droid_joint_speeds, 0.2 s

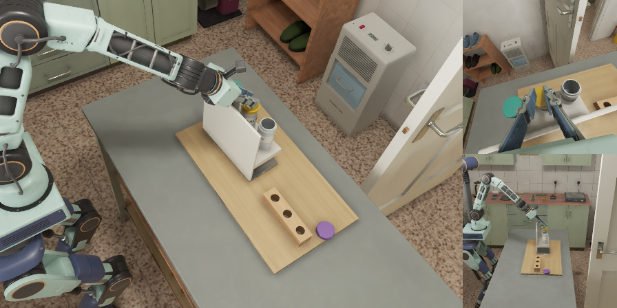R joints 4 18 -12 110 60 14 114, 654 -111 242, 71 -2 -70, -2 -100 0, 20. Torso joints 339. Base. Camera 110 -702 1142, 36 42 -83, 83 -55 8

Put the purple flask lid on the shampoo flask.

[-0.11, -0.06, -0.21, -0.05, -0.25, 0.12, 0.26, 0.57, 0.000, 0.000, 0.000, 0.00]
